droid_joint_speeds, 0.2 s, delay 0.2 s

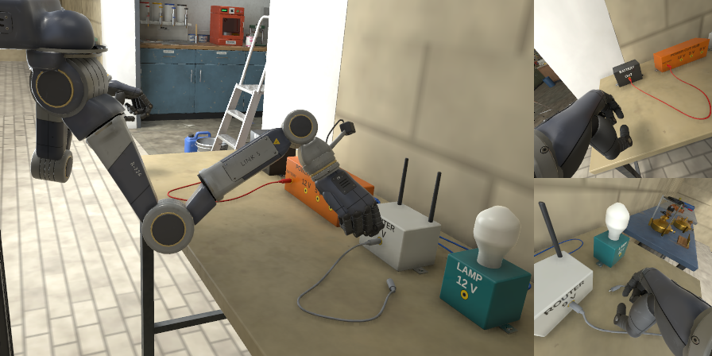R joints 33 40 -22 85 -12 -91 69, 579 -424 94, 33 8 -94, 23 -97 0, 5, tips 17 32 107, 18 62 108, 6 43 74, -10 40 66, -22 39 60. L joints 95 16 -28 132 67 -112 -11, 310 329 153, 22 -33 -92, -97 -9 -21, 5, tips 18 -32 106, 18 -62 108, 6 -43 74, -10 -40 66, -21 -39 59. Torso joints 590. Base. Camera -1 -1150 499, 43 85 -32, 90 -43 7

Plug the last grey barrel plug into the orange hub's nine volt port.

[0.48, 0.16, 0.11, -0.47, 1.13, 0.55, -1.37, 0.94, 0.000, 0.000, 0.000, 0.000, 0.000, 0.000, 0.000, 0.000, 0.000, 0.000, 0.000, 0.000, 0.000, 0.000, 0.000, 0.00, 0.00, 0.00, 0.00, 0.00, 0.00, 0.00, 0.95, 0.000, 0.000, 0.000, 0.000, 0.000, 0.000, 0.000, 0.000, 0.000, 0.000, 0.000, 0.000, 0.000, 0.000, 0.000, 0.000, 0.000, 0.000, 0.00]
